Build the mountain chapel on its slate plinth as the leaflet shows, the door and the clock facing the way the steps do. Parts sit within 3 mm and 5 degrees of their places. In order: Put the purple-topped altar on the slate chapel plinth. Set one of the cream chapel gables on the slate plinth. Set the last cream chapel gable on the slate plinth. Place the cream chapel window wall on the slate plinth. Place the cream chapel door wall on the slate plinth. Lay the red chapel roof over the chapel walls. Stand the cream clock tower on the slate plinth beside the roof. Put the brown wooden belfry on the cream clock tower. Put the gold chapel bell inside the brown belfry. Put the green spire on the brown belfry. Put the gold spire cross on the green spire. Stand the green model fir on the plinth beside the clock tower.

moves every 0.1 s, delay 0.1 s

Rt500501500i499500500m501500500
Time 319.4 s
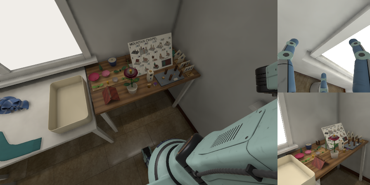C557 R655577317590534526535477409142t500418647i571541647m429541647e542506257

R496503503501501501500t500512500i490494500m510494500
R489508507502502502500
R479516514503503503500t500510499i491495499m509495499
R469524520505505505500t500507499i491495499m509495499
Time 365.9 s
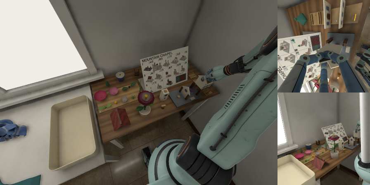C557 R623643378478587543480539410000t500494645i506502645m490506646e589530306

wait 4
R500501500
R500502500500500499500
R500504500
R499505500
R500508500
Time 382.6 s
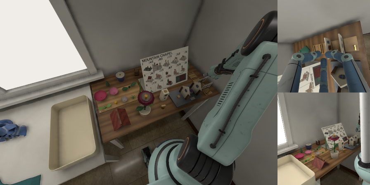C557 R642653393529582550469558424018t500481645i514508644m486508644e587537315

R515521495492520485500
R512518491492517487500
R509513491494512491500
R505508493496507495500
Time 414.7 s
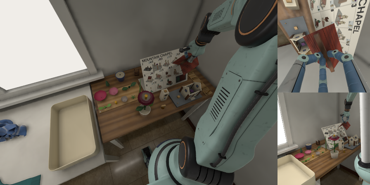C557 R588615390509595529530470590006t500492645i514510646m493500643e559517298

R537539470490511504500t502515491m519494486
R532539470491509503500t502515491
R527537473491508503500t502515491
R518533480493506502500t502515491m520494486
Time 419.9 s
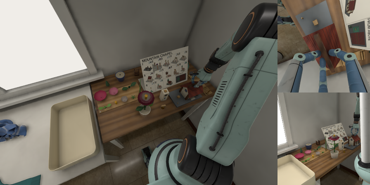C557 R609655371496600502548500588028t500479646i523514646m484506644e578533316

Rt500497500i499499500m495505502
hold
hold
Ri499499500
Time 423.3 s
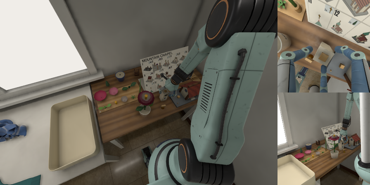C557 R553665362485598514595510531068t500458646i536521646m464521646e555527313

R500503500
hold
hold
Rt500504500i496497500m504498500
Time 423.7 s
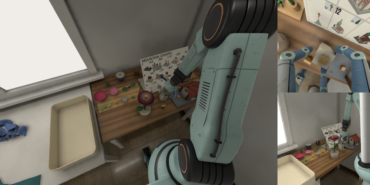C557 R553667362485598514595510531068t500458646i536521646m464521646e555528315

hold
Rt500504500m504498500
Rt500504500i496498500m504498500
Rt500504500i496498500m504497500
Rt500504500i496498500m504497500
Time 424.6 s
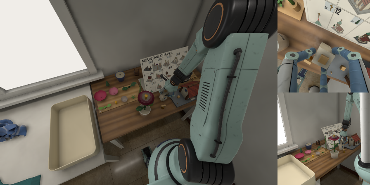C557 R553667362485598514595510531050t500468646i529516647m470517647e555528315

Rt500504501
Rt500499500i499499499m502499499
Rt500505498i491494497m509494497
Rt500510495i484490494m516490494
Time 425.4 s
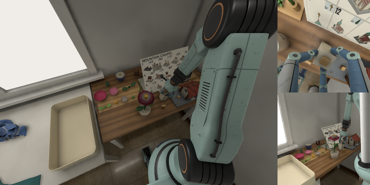C557 R553667362485598514595510531041t500476644i527513646m472513645e555528315

R500480500i480493492m520493493
R500481500
R500485500
R500492500
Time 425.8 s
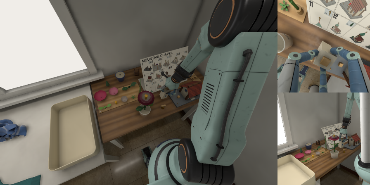C557 R553660362485598514595510531041t500476644i527513646m472513646e555524309

Ri480494492m521494492
hold
hold
R509497500i479494492m521495492
R520495500499498499500
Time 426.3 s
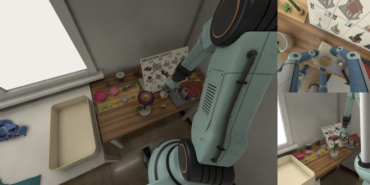C557 R553658362485598514595510531041t500477644i527514646m472514646e554523308

R536493500498496497500
R548492500498495497500t500507498
R552492501498495496500m522495492
R549495500498495496500i478495492
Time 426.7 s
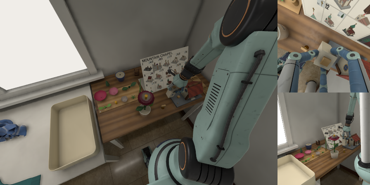C557 R568655362487598512593508535041t500477644i527514646m472514646e560522307

R536502500498497497500
R521509500499498498500t500506497i479495492m521495492
R509511500t500506498
R502508500
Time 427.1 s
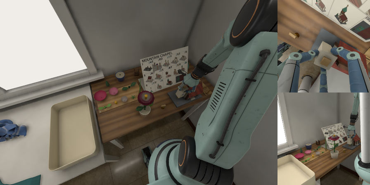C557 R584656362490599508591506540041t500477645i527514646m473515646e567525309

R500505500t500505498i478495492
Rm522495492
hold
hold
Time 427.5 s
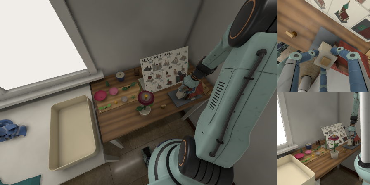C557 R585658362491599508591505540041t500477645i527514646m473515646e568526310

hold
Rm522496492
Rt500504498i478496491
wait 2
R499500501500501500500t500504499
R498501501
R498503501500501500500t500503499
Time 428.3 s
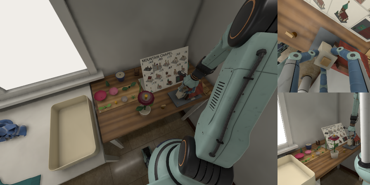C557 R584658362491599509592505540041t500477645i527514646m473515646e568526310

R499504500i477496492
R500506500
R500507500
R500507500
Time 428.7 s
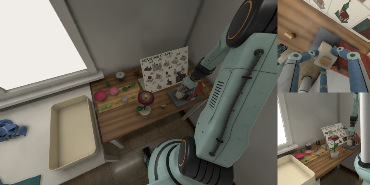C557 R584660362491599509592505539041t500477645i527515646m473515646e568527312

R500507500i477497491m522497492
R500507500
R500505500t500502499
R500503500
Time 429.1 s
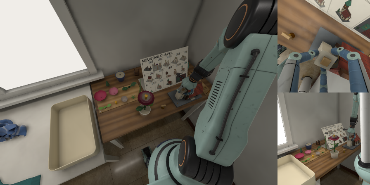C557 R584663362491599509592505539041t500477645i527515646m472515646e568529314

Rm523497492
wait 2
Rt500501500i489497497m511497497
Rt500500501i499500500m501500500
Rt500498500i502501500m498501500
Rt500496500i503502500m497502500
Rt500487500i507505500m493505500
Rt500487501i508506500m492506500
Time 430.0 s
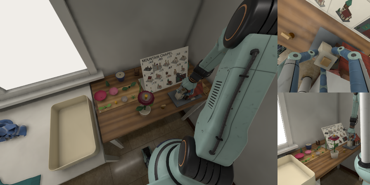C557 R584664362491599509592505539046t500475645i529516646m470516646e569529314

Rt500490501i504503500m496503500
Rm500501501
R500498500t500498501i499500501
R500494500
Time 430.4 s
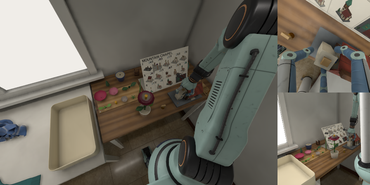C557 R584664362491599509592505539064t500462646i535520646m464520646e569529314

R500485500t500499500
R499474502
R495465508500498500500t500512500i490494500m510494500
R489459517499496499500t500512500i489494500m511494500
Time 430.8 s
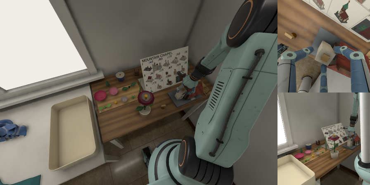C557 R584657363491599509592505539064t500460646i535520647m465520647e567526310

R483457528499494499500t500512500i489493500m511494500
R477458537500492499500t500503499i498498499m502499499
R473461542500489498500t500506498i493496497m507496497
R471464543500487497500t500504500i495497500m505497500
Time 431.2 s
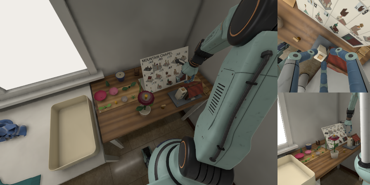C557 R577639374492599508588503547039t500473646i524514647m476514647e561521305

R469466544500485497500t500503501i497498501m503498501
R466468545501483496500t500502501i498499501m502499501
R463471545501480496500t500504499i495497498m505497498
R461475544500478496500t500510496i487493494m513492494
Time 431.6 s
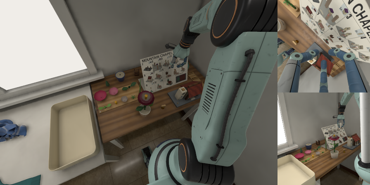C557 R563623393496600506575498566030t500477646i520511647m480512647e555525311

R460481544501476495500t500502499i497498499m503498499
R459487542501474494500t500497502i504502502m496502502
R458494539501472494500
R457502535501472494500i504503502
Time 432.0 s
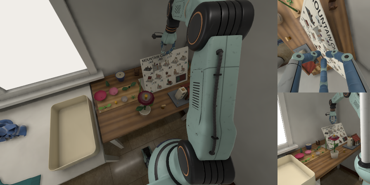C557 R546614411502600506547494588019t500481645i514508645m486508645e548535322

R458509531501472494500t500499500
R459516527501472494500
R459525523501473494500
R459533519501473494500
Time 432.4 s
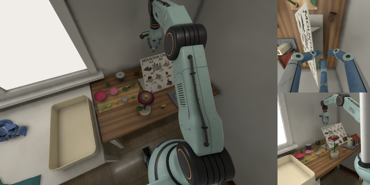C557 R528617425509599509506491599027t500478647i518511646m481511646e538553334

R460540514501474494500
R461546510502475495500
R463550506502478496500
R466554501501481496500
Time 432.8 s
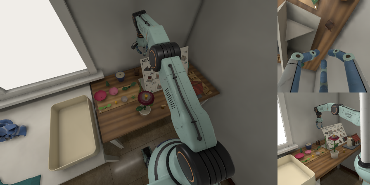C557 R510634431513598514467491594027t500478646i518511646m481511646e527571339

R470556497501484496500
R474554495501487497500
R480545495500490498500
R486532495500494499500
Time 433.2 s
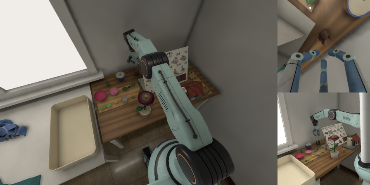C557 R497657431515597518444493583027t500478646i518511646m481511646e519583339

R493518497501497500500
R498507499
hold
hold
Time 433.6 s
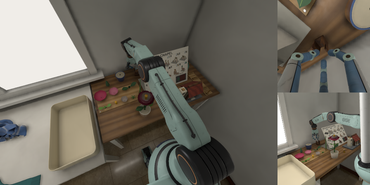C557 R493667429515597520439493579027t500478646i518511646m481511646e517586339

R500500500
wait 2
R500505500
R501511500
R501518500500501500500
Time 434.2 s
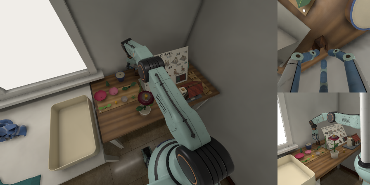C557 R493668429515597520439493579027t500478646i518511646m481511646e517587339

R501521500
R501522499
R501520500
R500514500
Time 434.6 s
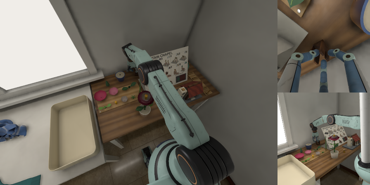C557 R493677429515597519440493580027t500478646i518511646m481511646e517592340

R500508500
hold
R500501500
Rt500505500i496497500m504498500
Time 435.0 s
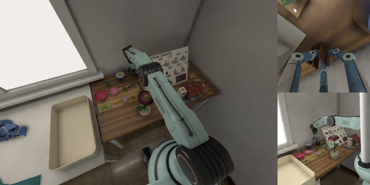C557 R493680429515597520440493579027t500478646i518511646m481511646e517596340

hold
Rt500505500i496497500m504498500
Rt500505500i496497500m504498500
Rt500505500i496498500m504498500
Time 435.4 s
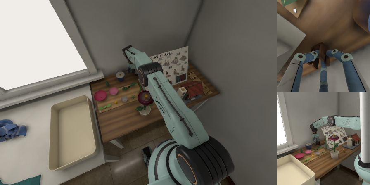C557 R493680429515597520440493579018t500484646i514508647m485509647e517596340

Rt500505500i495498500m504497500
Rt500505500i495498500m504497500
Rt500499500i500500499m505497500
Rt500499500m505498500
